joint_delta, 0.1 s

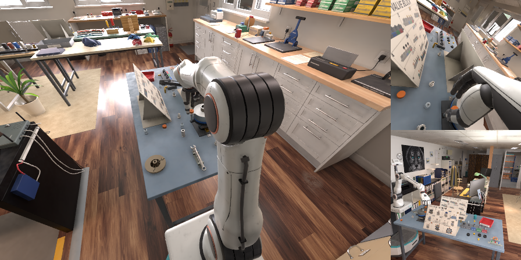R joints 7 12 100 -36 42 29, 687 -108 172, 0 0 -100, 86 -52 0, 42, tips 22 31 178, 34 93 178, 9 94 178, -14 58 92, -30 56 85. Torso joints 460. Base. Head -22 45. Camera 16 126 689, 66 -27 -71, -37 -93 0

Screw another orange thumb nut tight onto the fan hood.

R508518478506497488486t499515497i500499500m500500500r500499501l501500500 B500500500
